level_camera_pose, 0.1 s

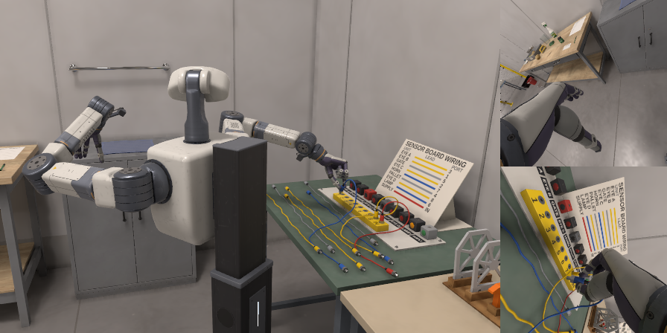R 365 562 1612, 30 82 -48, 88 -4 47, 2, tips 16 35 124, 16 59 125, 7 45 63, -10 43 56, -22 42 51. L -591 432 1555, 0 100 0, 80 0 -59, 96, tips 15 12 123, 21 -106 124, 4 -106 125, -13 -107 122, -28 -104 102. Base. Camera 710, 0 29 96, 100 0 0
R591641653530582452588496547002t500500500i500500500m500500500r500500500l500500500 L352608639500600500580500441096t500500500i500500500m500500500r500500500l500500500 B500500500

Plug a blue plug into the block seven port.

R604642651536572441586498550000t501516494i502485494
